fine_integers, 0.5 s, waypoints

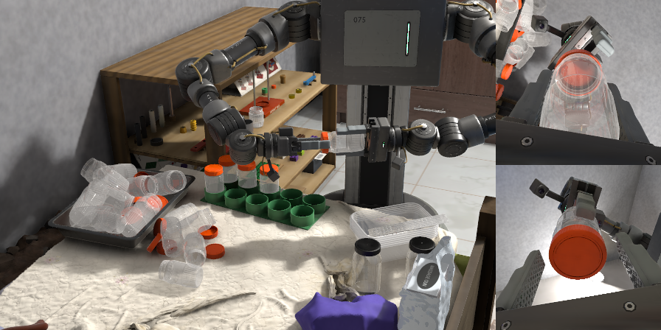R 500 -134 267, -24 97 0, -92 -23 -31, 76. L 490 -90 267, 24 -97 0, 17 5 98, 54. Base. Camera 1963 1 923, -88 -20 -44, -20 98 -5
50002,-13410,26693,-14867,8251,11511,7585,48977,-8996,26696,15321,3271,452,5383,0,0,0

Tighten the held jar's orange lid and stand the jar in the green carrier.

50002,-13410,26693,-14869,8252,11507,4467,48935,-8960,26672,15340,3266,489,4437,-3,0,-3
